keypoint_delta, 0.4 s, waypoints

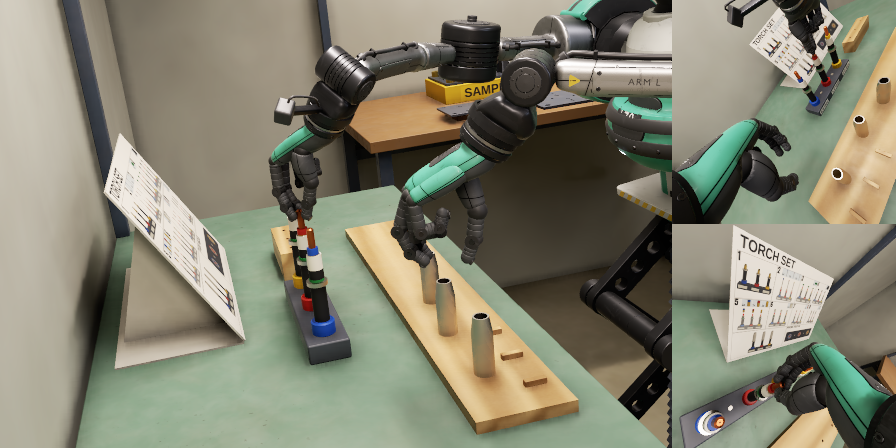R -95 351 1106, 0 100 0, -75 0 66, 1, tips 14 38 124, 25 56 125, 6 52 123, -10 42 60, -21 40 54. L 83 340 851, 0 100 -1, 95 -1 -31, 34, tips 15 -22 124, 24 -71 125, 6 -71 125, -10 -40 66, -21 -39 59. Base. Camera 519, -4 32 95, 99 12 0

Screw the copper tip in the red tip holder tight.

R498500501518500506485500495t501494501i499505501m501509503r500499505l500500505 L499500501505500498497500500t500500500i500500500m500500500r500499499l500500499 B500500500
